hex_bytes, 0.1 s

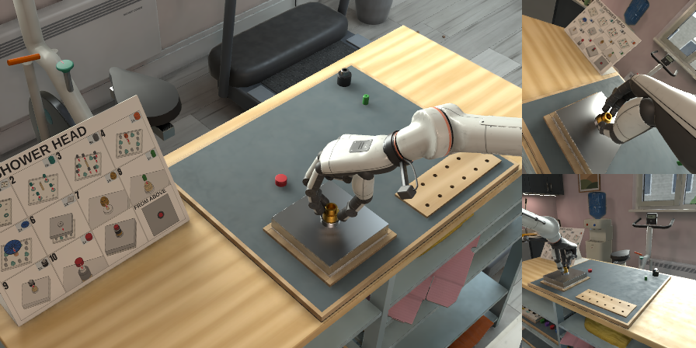R 142 1052 999, -13 99 6, -92 -14 37, 24, tips 25 44 176, 33 90 177, 9 87 176, -14 60 83, -31 58 75. Base. Camera 2008, 0 69 72, 100 0 0

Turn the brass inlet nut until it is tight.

800800800800800800F0B7F380E8008027F2802800800800800800800800800800800800800
